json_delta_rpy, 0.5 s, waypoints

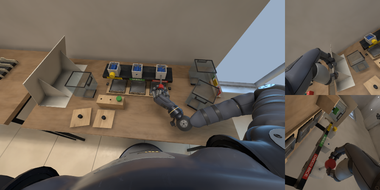R 444 -170 913, 97 -24 0, 24 97 9, 25, tips 15 27 124, 23 67 125, 6 66 125, -10 43 57, -20 38 54. L 399 410 1177, 25 -4 -97, -95 16 -25, 16, tips 15 -31 124, 24 -62 125, 7 -62 125, -9 -40 66, -21 -39 60. Base. Camera 117 -11 1406, 52 -8 -85, -16 -99 0

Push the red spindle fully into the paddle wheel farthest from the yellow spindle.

{"right": {"position": {"x": 14.3, "y": -4.4, "z": 2.5}, "rotation": {"roll": 0.2, "pitch": 1.5, "yaw": 0.0}, "grip": 0.11, "thumb": {"thumb_x": 2.1, "thumb_y": 33.9, "thumb_z": -13.9}, "index": {"index_x": -2.5, "index_y": -18.5, "index_z": -6.0}, "middle": {"middle_x": -0.5, "middle_y": -18.5, "middle_z": -7.9}, "ring": {"ring_x": -0.4, "ring_y": -0.5, "ring_z": -0.9}, "little": {"little_x": 0.9, "little_y": 0.0, "little_z": 0.5}}, "left": {"position": {"x": 0.3, "y": 0.1, "z": -0.2}, "thumb": {"thumb_x": -0.5, "thumb_y": 0.7, "thumb_z": -0.1}, "index": {"index_x": 0.2, "index_y": 0.1, "index_z": 0.0}, "middle": {"middle_x": 0.0, "middle_y": -0.7, "middle_z": 0.1}, "ring": {"ring_x": -0.1, "ring_y": 0.0, "ring_z": 0.1}, "little": {"little_x": 0.4, "little_y": -0.1, "little_z": -0.6}}}
